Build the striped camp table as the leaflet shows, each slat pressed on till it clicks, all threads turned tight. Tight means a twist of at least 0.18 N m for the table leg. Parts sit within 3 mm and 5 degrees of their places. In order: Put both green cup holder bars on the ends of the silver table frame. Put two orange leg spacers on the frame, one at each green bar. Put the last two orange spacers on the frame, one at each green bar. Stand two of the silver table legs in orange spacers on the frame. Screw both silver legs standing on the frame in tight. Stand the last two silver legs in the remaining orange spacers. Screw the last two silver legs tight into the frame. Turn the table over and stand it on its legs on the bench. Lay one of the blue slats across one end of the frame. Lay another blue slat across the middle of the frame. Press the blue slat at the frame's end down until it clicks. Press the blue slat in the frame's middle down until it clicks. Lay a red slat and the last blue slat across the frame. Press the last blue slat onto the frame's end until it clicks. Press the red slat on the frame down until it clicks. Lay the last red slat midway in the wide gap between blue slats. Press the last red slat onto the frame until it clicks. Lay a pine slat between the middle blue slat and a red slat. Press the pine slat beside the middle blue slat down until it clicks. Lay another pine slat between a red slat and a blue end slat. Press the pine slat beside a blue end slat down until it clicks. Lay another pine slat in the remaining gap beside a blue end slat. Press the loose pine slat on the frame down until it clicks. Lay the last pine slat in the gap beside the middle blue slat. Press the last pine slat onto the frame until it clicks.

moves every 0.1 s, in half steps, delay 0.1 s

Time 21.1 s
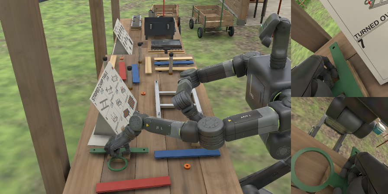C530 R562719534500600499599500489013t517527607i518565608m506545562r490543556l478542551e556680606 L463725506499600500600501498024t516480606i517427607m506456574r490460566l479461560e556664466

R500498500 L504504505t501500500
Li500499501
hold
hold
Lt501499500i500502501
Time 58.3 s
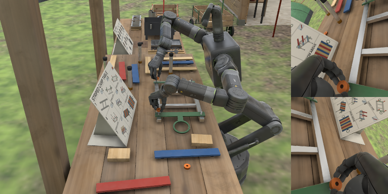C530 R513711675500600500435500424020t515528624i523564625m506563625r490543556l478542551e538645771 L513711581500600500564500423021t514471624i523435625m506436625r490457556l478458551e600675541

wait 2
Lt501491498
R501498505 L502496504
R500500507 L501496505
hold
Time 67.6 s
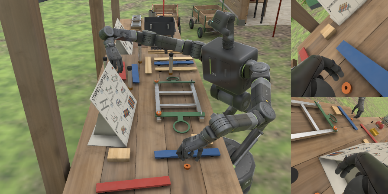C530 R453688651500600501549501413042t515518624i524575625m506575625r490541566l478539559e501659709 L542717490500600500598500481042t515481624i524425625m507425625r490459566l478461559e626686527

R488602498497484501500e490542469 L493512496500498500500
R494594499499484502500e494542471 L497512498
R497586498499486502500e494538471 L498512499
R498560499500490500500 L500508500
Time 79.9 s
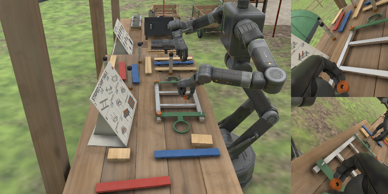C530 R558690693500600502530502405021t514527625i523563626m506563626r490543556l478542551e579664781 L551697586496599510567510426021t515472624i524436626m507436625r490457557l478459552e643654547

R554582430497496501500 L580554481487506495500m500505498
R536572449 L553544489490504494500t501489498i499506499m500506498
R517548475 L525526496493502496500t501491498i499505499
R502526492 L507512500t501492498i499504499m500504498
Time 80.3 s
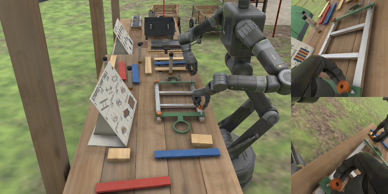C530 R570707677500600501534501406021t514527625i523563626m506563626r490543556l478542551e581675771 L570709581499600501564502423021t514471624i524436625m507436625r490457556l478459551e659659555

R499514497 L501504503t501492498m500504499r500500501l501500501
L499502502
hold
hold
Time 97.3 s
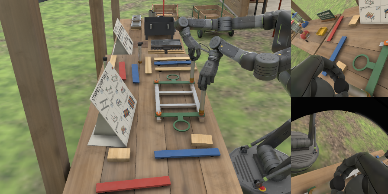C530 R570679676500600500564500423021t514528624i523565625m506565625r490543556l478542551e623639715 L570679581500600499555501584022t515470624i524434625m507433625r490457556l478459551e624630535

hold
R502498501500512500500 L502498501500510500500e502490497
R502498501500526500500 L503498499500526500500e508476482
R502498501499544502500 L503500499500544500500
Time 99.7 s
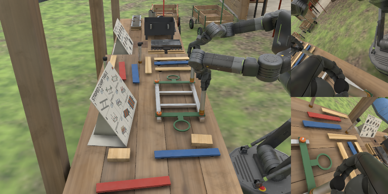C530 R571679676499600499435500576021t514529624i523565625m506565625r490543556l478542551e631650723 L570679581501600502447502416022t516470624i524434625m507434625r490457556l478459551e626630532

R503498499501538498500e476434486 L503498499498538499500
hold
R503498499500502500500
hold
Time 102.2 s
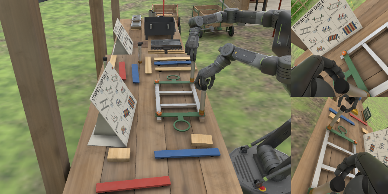C530 R571679676501600501480501402033t515522624i524571625m506571625r490540566l479539560e638632740 L571679581500600500599500510033t515477624i524430625m506429625r490460566l479461559e638625516

R503496499499394502500 L502498501500392500500
R504496498500412500500 L503496499498412499500
R504500498501438498500 L505502499498438499500e468498551
R503496499502468501500 L504498500498468499500
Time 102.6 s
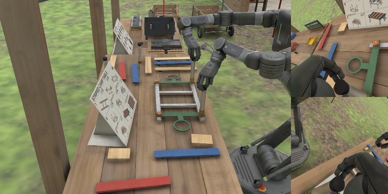C530 R571679676500600499553499415033t515522624i524571625m506571625r490540566l479539560e626631722 L570679581499600500566500575033t515477624i524430625m506429625r490460566l479461559e627626531

L504496500
hold
hold
hold
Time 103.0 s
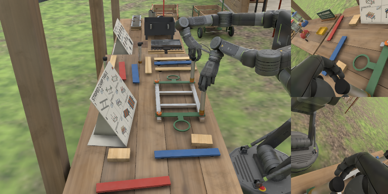C530 R571679676500600500564500423033t515522624i524571625m506571625r490540566l479539560e624630718 L571679581499600499555501584033t515477624i524430625m506429625r490460566l479461559e625625534

hold
L500500500
R503500499
hold
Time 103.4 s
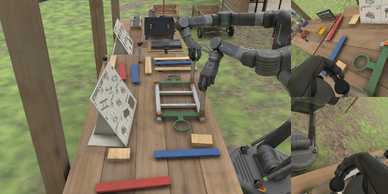C530 R571679676500600500564500423033t515522624i524571625m506571625r490540566l479539560e624630718 L571679581500600499555501584033t515477624i524430625m506429625r490460566l479461559e625625534

hold
Rt500501500m500499500 L501498498
R503498499500506500500t500506500i500494500m500494500 L501498498500506500500t500495500i500505500m500506500
R503498499500512500500t500512500i500488500m500489500 L503498499500510500500t500490500i500511500m500512500
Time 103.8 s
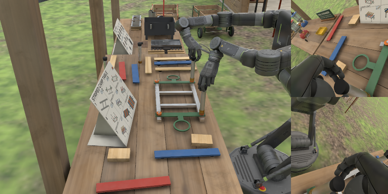C530 R571679676500600500563500423032t515523624i524571625m506570625r490540566l479539560e624631718 L570679581500600499555501583033t515477624i524430625m506429625r490460566l479461559e624625534

R502496501500514500500t501504499i500498499m500498499 L503498499502512501500t500489500i500511500
R503496499500516500500t502512496i499498498m500497497r500500498l500500498 L503498499502518501500t501496499i499500499m500500499
R503498499500532500500t503523492i498492497m499492495r500500497l500500497 L503498499500532500500t502484494i498503497m500503496r500500497l500500498
R503498499500550500500t504528489i498488496m499488495 L502498501500550500500t503473490i498509496m500509494e522492466
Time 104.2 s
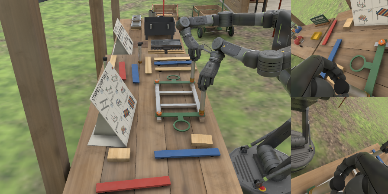C530 R571679676500600500553500415023t515528624i524566625m506565624r490540565l479539559e625631721 L571679581500600500565500576023t516473625i524434625m506435626r490460566l479461559e626625532

R502496501500576500500t503526490i498487496r500500497l501500497 L502496501500576500500t502474490i498513496m500511495r500500497l501500497
R502496501501596503500t504527490i498484495m500487495r500500497 L503496499502596501500t501474490i498516495m499514494r500500497e550488432
R504496500501602503500l501501498e557494577 L504498500502602501500i498517495m499515494r500500497l501499498
R503496499499600502500r500500497l500500498 L504496500502600501500r500500497l500500498
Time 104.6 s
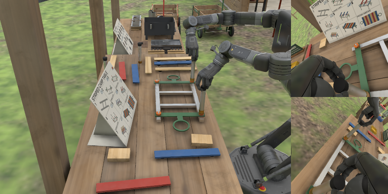C530 R571680676500600501496501400021t514529624i524566625m506564624r490540561l479539555e634633735 L570680581500600500597500526021t516470623i524434625m505435624r490460562l480461556e634623521

R500496500497592501500l500500498 L502496501501592503500i498516495r500500497l500500498
R501496498497584501500e529474530 L500496500502584501500e530490471
R501496498500580500500t504528489i498486496r500501498l500501498 L500496500500578500500t501473490m500513495r500499497l500499498
R501496498500576500500 L500496500502574501500
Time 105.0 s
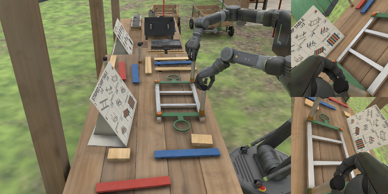C530 R571680676500600501435501424021t514529624i524565625m506564624r490540559l479539553e644628746 L571680581500600500592500460020t516471624i524435625m505436624r491460559l479461554e643622511

R501496498499574502500e500500500 L502496501502574501500
R501496498500572500500r499501499l500501499 L503496499501574503500r499499499l500499499
R501496498500574500500 L502496501499574502500e481514517
R501496498502578501500 L502496501500578500500
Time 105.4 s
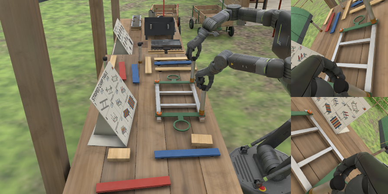C530 R571680676500600500405500469020t513529624i524565625m506564624r490541557l478541551e644627746 L571680581500600501558501418020t515471624i524435625m505436625r490459557l479459552e643623510

R500496500502582501500t506528489m499488495r500502499l500501500 L504496500500582500500r500499499l500499499
R500498500501594498500 L504498500500594500500e451514553
R503496499501604498500e440504428 L502496501500604500500
R503496499503608499500 L502496501502608501500
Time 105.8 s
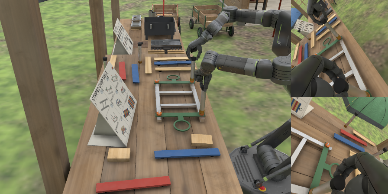C530 R571680676500600499405500533020t513529624i524565625m506564624r490543556l478542551e637628739 L571680581500600500496500400020t515471624i524435625m505436625r490458556l478458551e635627518

R503496499503604499500e444500417 L504496500502602501500
R504498500501584498500e456486429 L504498500500582500500
R504496500503558499500e472478452 L504496500497556501500
R504496500503530499500 L504496500497528501500
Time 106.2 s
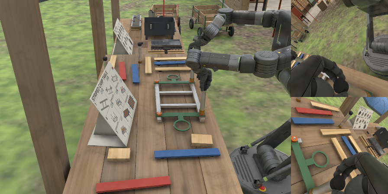C530 R571680676499600499446500584020t513529624i524565625m506564624r490543556l478542551e626628724 L570680581501600502435502424020t515471624i524435625m505436625r490458556l478458551e623628537

Rt507528489i497486495
hold
hold
hold
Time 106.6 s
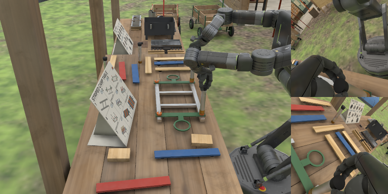C530 R571680676500600500453500588021t515529624i524566625m506564624r490543556l478542551e624626721 L571680581501600501429501429020t515471624i524435625m505436625r490458556l478458551e622627540

hold
R503494502
hold
hold
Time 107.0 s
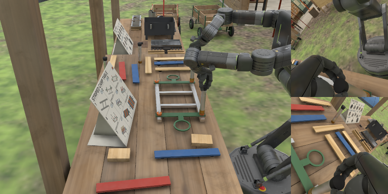C530 R571680676500600500453500588021t516529624i524566625m506564624r490543556l478542551e624626721 L570680581501600501429501429020t515471624i524435625m505436625r490458556l478458551e622627540

R503494502500496500500t503525491i498486495m500490496e501488503 L504496500500496500500t501475491i498514496m500512495r500499500
R503494502500488500500t501512497i499493498m500495498e504478509 L504496500500488500500t500489497i499506498m500506498
R502492501500472500500t500499500i500501500m500501500e510474519 L503496499499472502500t501500500i500499500m500500501r500501500
R502494501498456499500e517480531 L504496498499456502500t501501500m500499500r500501500
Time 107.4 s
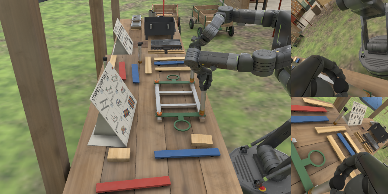C530 R571680676500600500447500585022t516528624i524566625m506564624r490543556l478542551e625624722 L571680581501600501434501425022t514472624i524435625m505435625r490457556l478458551e622628539

R500494500498428499500t499499500i500501500m500502500 L505496499499428502500t501501500i500498500m500499500
R501496498499402502500t499499500i500502500m500502500 L504496500500402500500t501502500i500498500m500498499
R503498499499392502500t500498500i500503500m500503500 L503498499502392501500t500503500i500496500m500497499e565492411
R503498499498396499500t500497499i500503500m500503500 L503496499502394501500t500503500i500497500m500497499
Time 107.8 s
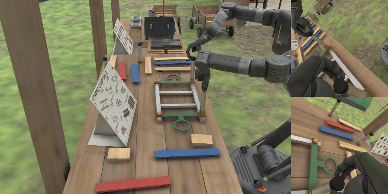C530 R571679676500600500409500541027t516526624i524569625m505567625r490543556l478542551e632621733 L571679581500600500487500401027t515474624i524432625m505432625r490458556l478458551e631628525

R503498499498406499500i500501500 L503496502502404501500i500499500e550470445
R502498501499416502500t500499500i500499500 L501496503502416501500i500501500
R502500501497422501500i500499500 L502498501500422500500t500501500i500501500r500501504l500502504
R502502501498426499500m500499500 L503498499500426500500i499500500m501500500l500501503
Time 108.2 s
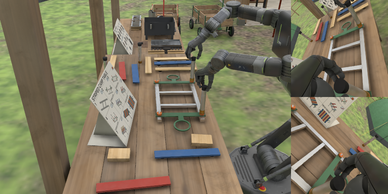C530 R571679676500600501403500475032t516523624i524570625m506570625r490543556l478542551e642622744 L571679581500600500553500415031t514476624i524430625m505430625r490458556l478458551e642622512

R502498501500428500500r500499501l500499501e508506507 L502496501502428501500r500501507l501502506e507464495
R502498501499430502500t499499500m500501500r500499502l500500503 L502498501502430501500t501501500i500499500l500500503
R502498501499428502500i500501500r500497503l501498505 L502498501500428500500i500499500r500500504l500500503
R502498501500426500500r500499506e483508486 L502498501500426500500l500500502
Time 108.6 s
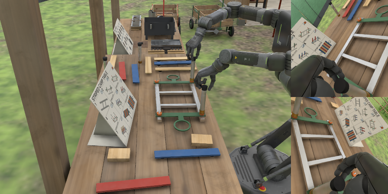C530 R571679676500600500430500429032t515523624i524570625m506570625r490542558l478541553e645623747 L571679581500600500588500453032t515477624i524430625m506430625r490459563l478460557e644616511

R501498498500422500500m501501500r500499505l500500502 L500496500500422500500r500500502e474490525
R501496498500414500500r500499503l500500502 L501496498500414500500
R503496499500404500500r500500502 L500494500500404500500l501500501
R503498499500394500500r500500502e440512424 L501496503500394500500e441496570
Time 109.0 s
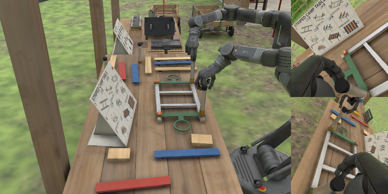C530 R571679676500600500483500401033t515522624i524571625m506571625r490540563l478540557e639626741 L571679581500600500599500513033t515477624i524429625m506430625r490459565l478460558e638614516

R503498499500392500500r500500502l500500501 L500498500500392500500l500501501
R501496498500406500500r500500502l500500501 L502498501500406500500
R504500498500426500500 L505502499498426499500e463506560
R504496500500456500500 L505498499498456499500
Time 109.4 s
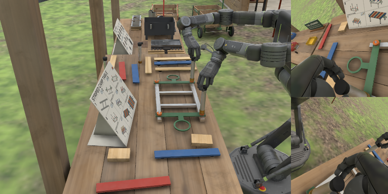C530 R571679676500600499553499415033t515522624i524571625m507571625r490540565l478540558e627629724 L571679581499600500566500575033t515477624i524429625m506430625r490459566l478461560e627615530

R504496500l501499501
hold
R503498499502500501500 L502498501
Ri500499500
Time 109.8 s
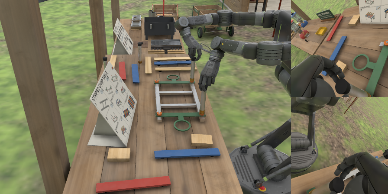C530 R571678676501600499564499423033t515522624i524571625m507571625r490540566l479539559e624628719 L571679581499600500555501583033t515477624i524429625m506430625r490459566l478461560e624615535

R502500501500504500500t500506500i500494500m500494500 L500498500500504500500t500495500i500506500m500505500
R502498501500510500500t500511500i500488500m500489500e505496507 L503498499500510500500t500489500i500511500m500511500
R503498499500514500500t500511500m500489500e506492513 L503498499502512501500i500511500
R503496499500514500500t501503499i499500499m500501499 L503498499502514501500t500497499i500500499m500499499
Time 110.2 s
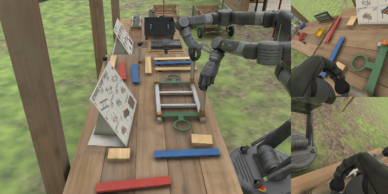C530 R571678676501600500560499420024t515526625i524564626m507566626r490540566l479539559e624628720 L571679581500600500559500581024t515474625i524435626m506435625r490459566l478461560e625615534

R503498499500526500500t502516495i498497497m499496496r500501498l500500498 L503500499500528500500t501485495i499504497m500502497r500500498l501499498
R503498499499544502500t504527490i498491496m499491494r500500497 L503498499500544500500t502474490i498510495m499508495r500500497
R503498499499570502500t504528489i498487496m499488495r500500497l501500497 L501496498500568500500t502473489i498514495m499511495l501499497
R503496499502592501500t504528489i498484495m499485494r500500497 L501496498502592501500t502473490i497516495m500513495r500500497e549494434
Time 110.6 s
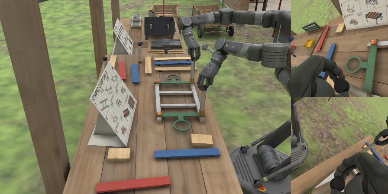C530 R571679676500600500537500407022t515529624i524565625m506566624r490540564l479539558e628628726 L571679581500600500578500562022t516471623i524434625m506435624r490459563l479460558e628615529

R503496499501602503500t503527490r500500497l501501498 L501496498502602501500r500500497l500500498
R503496499499604502500r500500497l500500498e556478564 L503496499502602501500l500500498
R501496498497598501500t503528489m500486495r500500497l500500498e546462549 L501496498502596501500t501473490r500500497l500500498e547496451
R501496498499582502500 L501496498502584501500
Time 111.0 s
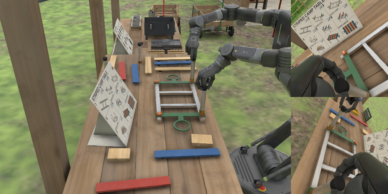C530 R571679676500600500464500407021t515528624i524564625m505566624r490540560l479540555e640626742 L571679581500600501600500493021t516471624i523434625m506435624r490460560l479460555e639615515

R501496498499574502500r500501497l500501498 L500496500502574501500r500499497l500499498e518498485
R501498498499570502500 L500496500502570501500
R501498498499570502500e501468498 L500496500500568500500e505504496
R503498499500570500500r499501499l500501499e495480497 L500496500500568500500r499499498l500499498e495528501
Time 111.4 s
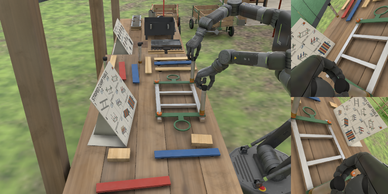C530 R571679676499600500420499440021t514528624i524564625m505565625r491541557l479540552e644618746 L571679581501600501581500441021t516471624i523434625m506435624r491459557l479459553e644614511

R501496498500570500500 L500496500502570501500
R500496500500574500500e474496476 L502496501502576501500
R500496500499580502500r500501499l500501499 L502496501501580503500
R499496502499590502500e454492451 L502496501501588503500
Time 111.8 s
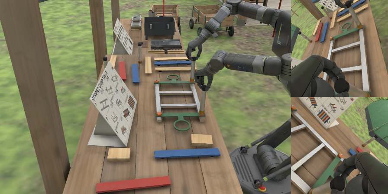C530 R571679676499600501401499489021t514528624i524564625m506566625r490542557l478541552e642616743 L570679580501600501539501408021t516471624i523434625m506435624r490458556l478458551e641621513

R499496502500600500500 L501496503500600500500
R499496502500608500500 L501496503500608500500
R502498501500608500500e443506414 L503498502502608501500
R502496501502592501500 L503496502499592502500
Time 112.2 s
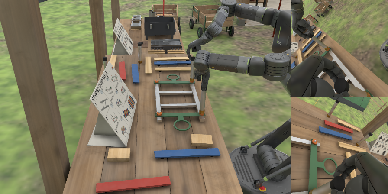C530 R571679676499600500420499560021t514528624i524564625m506566625r490542556l478542551e631616731 L570679581501600501466502406021t516471624i523434625m506435624r490458556l478458551e630626526

R502496501502570501500 L503496502499570502500
R504496500500544500500 L504496500499542502500
L504496500498516499500
R504496500 Lt500473489r500499500
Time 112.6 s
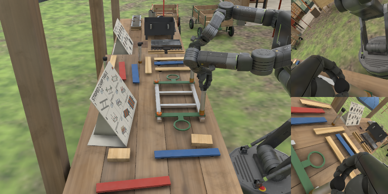C530 R570679676499600502453498588021t514529624i524564625m506566625r490542556l478542551e624617719 L570679581501600502430502429021t516471624i523434625m506435624r490458556l478458551e622627540

hold
L503496499499500502500
hold
Rt503519494i498490497m500490496 L503494499500498500500t500482494i499510497m500508497
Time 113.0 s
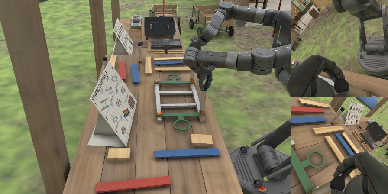C530 R571679676499600502453498588021t514529624i524564625m506566625r490542556l478542551e624617719 L570679581501600501429501430021t515471623i523434625m506435624r490457556l478458551e621627541

R502496501500494500500t501505499i500498499m500498499 L503496499500494500500t500496499i500503499m500502499e501492498
R502496501500484500500t500499500i500501500m500501500 L503496499500484500500t500501500i500499500m500499500
R503496502498470499500t500499500i500501500m500502500 L504496500499470502500t500501500i499499500m500499500
R504498500498452499500t499499500i500502500m500502500e520488537 L504496500499450502500t501501500i499498500m500499500
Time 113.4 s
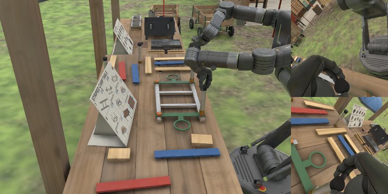C530 R571679676499600501446498584025t515526624i524566625m505567625r490542556l478542551e624617720 L570679581501600501435501424025t515473624i524433625m506433625r490457556l478458551e622626539

R503498502498422499500t499499500i500502500m500502500 L505496499499422502500t501501500i500498500m500498500
R503498502498400499500t499497500i500503500m500503500 L505498499499400502500t501502500i500497500m500497500
R505500503498392499500i500502500m500502500e556500578 L507500500499392502500m500498500e565492411
R503498502498396499500t500497500m500501500r500499502l500499501 L505498503501396503500i500500499e560474428
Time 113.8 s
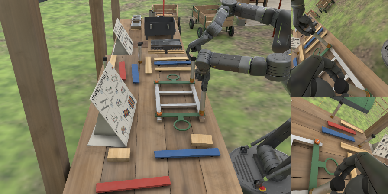C530 R571679676500600500408500538030t514524624i524569625m506570625r490542556l478542551e632615732 L571679581500600499491499400030t516475624i523430625m506430625r490457556l478458551e631626524

R503498502500408500500t500499500i500501500r500499504l500498503 L503498502502406501500t500502500i500501500r500501502l500501501
R502496501499418502500t501500500m501500500l501498506e536494534 L500496500502418501500e535462467
R502502501498426499500r500499506l500499504 L500500500502426501500r500502506l501502505
R499498502498430499500r500499505l500500502 L502498501502430501500i500499500r500501504l500500504
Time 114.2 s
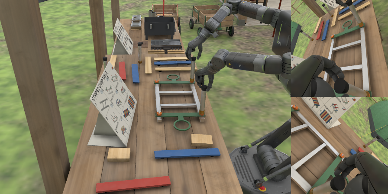C530 R571679676500600501404501472033t514523624i524570625m506571625r490541560l478540555e642615743 L571679581500600499554499416032t516477624i523430625m506430625r490458558l478459552e641619512

R501498503498434499500r500499505l500500502 L503498502500432500500m500499500l500501503e504466500
R502498501499434502500r500500502 L503498502500434500500r500500502l500500502
R502498501499434502500r500500502 L502498501502434501500e490478513
R502500501500430500500l501500501e485540489 L503498499502430501500r500500502l501500502
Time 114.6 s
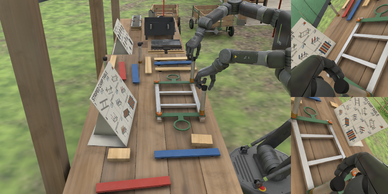C530 R571679676500600500429500430033t515523624i524570625m506570625r490540565l478540558e644616746 L571679581500600499588500453033t515477624i523429625m506429625r490459562l478460556e643613511

R501498498500428500500 L500496500502428501500r500500502
R503498499500420500500l500500501 L500496500500420500500r500500502l500500502
R503498499499408502500l500499501 L500498500500408500500r500500502
R503498499499398502500 L502498501500398500500e443496567
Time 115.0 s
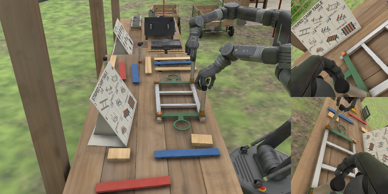C530 R571679676501600500478501403033t515523624i524570625m506570625r490540566l478540559e640624742 L571679581500600500600500508033t515477624i523429625m506429625r490459565l478460559e639611516

R503498499500392500500 L502498501500392500500l501501501e440496581
R501498498500400500500 L502498501500400500500
R503500499500420500500 L503500499500420500500e460506565
R503494499502448501500 L504496498500446500500
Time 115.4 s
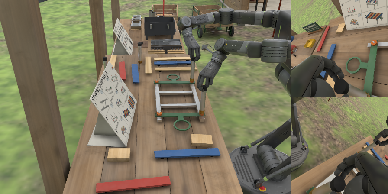C530 R571679676501600499550499413033t515523624i524570625m506570625r490540566l478539559e627628726 L571679581499600500568501573033t516477624i523429625m506429625r490459566l479461560e627611531

R504496500502476501500 L505498499
hold
L503498502500500500500
L502498501
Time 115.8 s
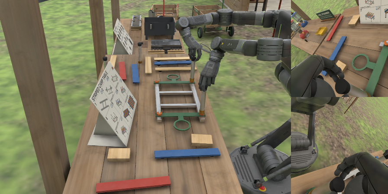C530 R571679676500600499564499423033t515523624i524570625m506570625r490540566l478539559e624627719 L571679581499600500555501583033t516477624i523429625m506429625r490459566l479461560e624611536

hold
hold
hold
R503500499
L503496499
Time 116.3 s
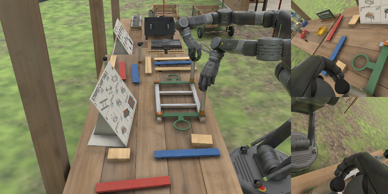C530 R571679676500600499564499423033t515523624i524570625m506570625r490540566l478539559e624627719 L571679581499600500555501583033t516477624i523429625m506429625r490459566l479461560e624611536

hold
hold
L503498499
Rt500502500i500498500m500498500 Li501501500m500501500
R503498499500506500500t500507500i500493500m500492500 L503498499500504500500t499494500i501506500m500507500
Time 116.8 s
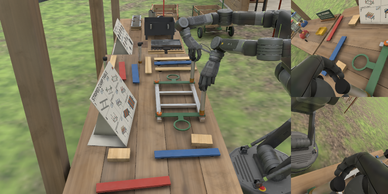C530 R571679676500600499563499423032t515523624i524570625m506570625r490540566l478539559e624627719 L571679581499600500555501583033t516477624i523429625m506429625r490459566l479461560e624611536

R503498499500510500500t500511500i500489500m500489500 L503498499500510500500t499490500i500511500m500511500
R503496499500512500500t501506499i499498500m500498499r500500499 L503498499500514500500t500490500i500510500m500510500
R503498499500516500500t502516495i499496498m499495497r500500497l500501498 L503498499500516500500t500498499i499501499m500501499
R503498499500530500500t503528489i498492496m499490494l501500497e515496530 L502500501500530500500t501485495i498506497m499505496r500500498l500500498
